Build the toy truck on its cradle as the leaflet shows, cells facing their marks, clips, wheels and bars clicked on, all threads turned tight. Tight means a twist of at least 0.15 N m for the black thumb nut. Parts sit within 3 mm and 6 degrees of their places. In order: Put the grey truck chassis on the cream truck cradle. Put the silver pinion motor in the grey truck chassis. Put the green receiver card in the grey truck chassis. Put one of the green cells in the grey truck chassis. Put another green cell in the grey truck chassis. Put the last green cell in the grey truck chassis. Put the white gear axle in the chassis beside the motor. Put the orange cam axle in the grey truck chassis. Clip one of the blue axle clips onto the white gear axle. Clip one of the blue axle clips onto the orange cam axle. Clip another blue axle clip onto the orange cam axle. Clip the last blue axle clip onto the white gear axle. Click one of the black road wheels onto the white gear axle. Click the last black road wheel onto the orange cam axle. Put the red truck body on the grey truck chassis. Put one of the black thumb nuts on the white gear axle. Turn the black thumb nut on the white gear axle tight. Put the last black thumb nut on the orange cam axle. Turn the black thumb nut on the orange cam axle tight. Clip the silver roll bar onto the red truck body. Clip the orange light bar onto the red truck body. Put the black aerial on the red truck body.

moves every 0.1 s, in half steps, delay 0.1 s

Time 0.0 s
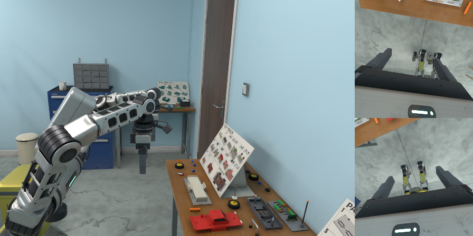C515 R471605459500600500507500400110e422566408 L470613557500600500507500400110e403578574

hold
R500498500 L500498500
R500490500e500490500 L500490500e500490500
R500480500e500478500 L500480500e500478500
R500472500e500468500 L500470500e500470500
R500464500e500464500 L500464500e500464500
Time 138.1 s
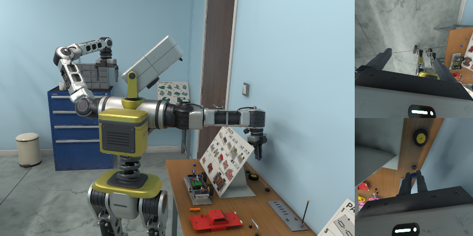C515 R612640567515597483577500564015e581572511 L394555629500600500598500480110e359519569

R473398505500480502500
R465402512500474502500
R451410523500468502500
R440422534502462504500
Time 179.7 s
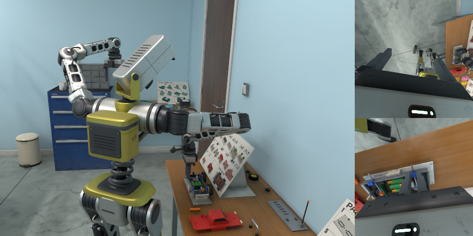C515 R517668558500600499484501599015e569580520 L407555624500600500594500465110e364519570

R503510500
R502514501
R503516500
R502518501
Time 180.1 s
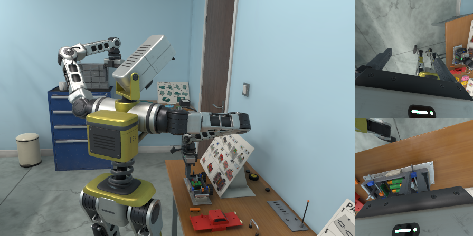C515 R517668558500600500484500599015e569581520 L407555624500600500594500465110e364519570

R502500501
R502500501
hold
hold
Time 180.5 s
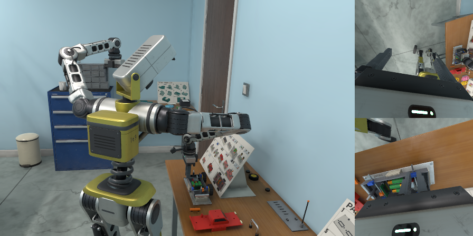C515 R517668558500600499484501599015e569581520 L408555625500600500594500465110e364519570

hold
hold
R502500501500500500510
R502500501500500500505
hold
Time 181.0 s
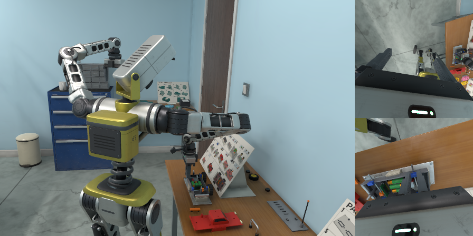C515 R517668558500600499484501599025e569581520 L407555625500600500594500465110e364519570

R500490500
R500474500500502500504
R500452500500508500500
R498432499500518500505
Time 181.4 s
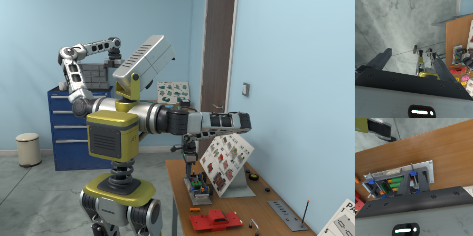C515 R517666558500600499484501599021e570579519 L407555625500600500594500465110e364519570

R498414499500526500500
R500404500500528500505e507454480 Le498500499
R503400500500530500500e503452482
R503398500500532500506e505458479
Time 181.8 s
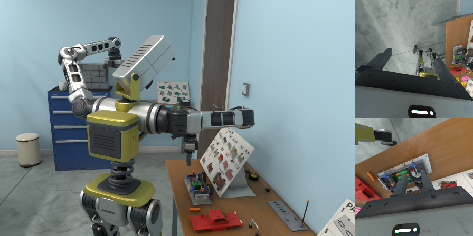C515 R517650558500600500499500600034e572572515 L407555625500600500594500465110e364519570

R507398500500534500500e504462476
R517400500497534500507e504462473
R529404501497536500500e502466470
R539406503500538500506
